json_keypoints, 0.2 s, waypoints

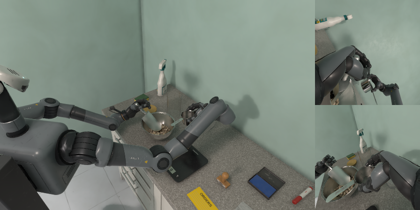R 488 -582 191, 3 74 -67, 100 -1 4, 67, tips 17 4 124, 27 84 124, 6 90 124, -16 83 121. L 523 -336 204, -29 -85 43, -96 28 -11, 0, tips 17 -47 117, 24 -54 122, 6 -53 122, -13 -53 119. Camera -339 -554 874, 78 14 -61, 17 -99 0
{"right": {"points": [483.6, -671.3, 271.9, 444.3, -581.9, 189.7, 531.2, -582.8, 193.2], "thumb": [17.3, 3.5, 123.9], "index": [26.9, 83.7, 124.4], "middle": [5.6, 90.3, 124.4], "ring": [-15.8, 82.6, 121.0]}, "left": {"points": [558.0, -233.9, 152.0, 513.2, -333.6, 202.5, 532.3, -339.1, 204.6], "thumb": [16.7, -46.8, 117.4], "index": [24.2, -54.4, 121.5], "middle": [5.6, -53.0, 121.5], "ring": [-13.1, -52.9, 118.5]}}

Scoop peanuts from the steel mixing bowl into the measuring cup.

{"right": {"points": [482.6, -671.5, 272.7, 451.3, -582.3, 190.5, 523.2, -583.3, 193.5], "thumb": [18.4, 24.4, 123.7], "index": [27.9, 76.3, 123.8], "middle": [5.6, 77.8, 122.6], "ring": [-15.9, 80.1, 121.0]}, "left": {"points": [556.0, -241.5, 173.2, 504.1, -343.8, 209.9, 522.8, -350.0, 213.4], "thumb": [20.7, -62.5, 110.4], "index": [23.6, -43.2, 116.8], "middle": [5.6, -48.0, 119.5], "ring": [-13.5, -53.7, 119.4]}}
